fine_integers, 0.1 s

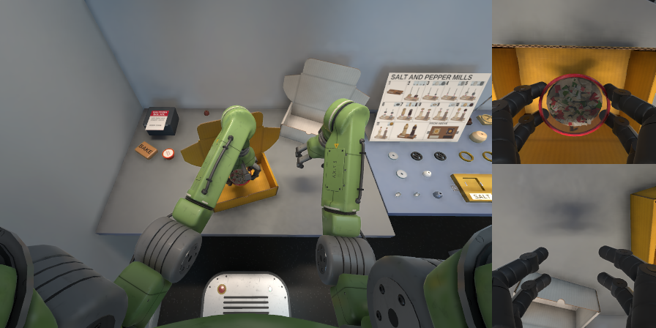R 496 -227 140, 21 0 -98, -2 100 0, 59, tips 19 -38 147, 18 37 147, -18 38 147, -18 -38 146. L 458 19 104, 0 0 -100, -28 96 0, 63, tips 18 40 146, 18 -39 146, -18 -40 146, -18 41 146. Base. Head 0 57. Camera 102 -1 726, 54 0 -84, 0 -100 0
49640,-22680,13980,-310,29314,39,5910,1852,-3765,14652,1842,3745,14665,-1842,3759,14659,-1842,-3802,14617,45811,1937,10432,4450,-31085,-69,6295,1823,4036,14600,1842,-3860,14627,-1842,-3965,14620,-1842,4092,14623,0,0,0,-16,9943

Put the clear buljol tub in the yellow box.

49642,-22683,13981,-313,29321,21,5950,1855,-3780,14652,1842,3690,14645,-1842,3795,14637,-1842,-3797,14618,46159,2073,7476,4455,-31093,-48,4800,1811,3192,14516,1842,-2495,14457,-1842,-2598,14463,-1842,2636,14461,8,1,2,-11,9943
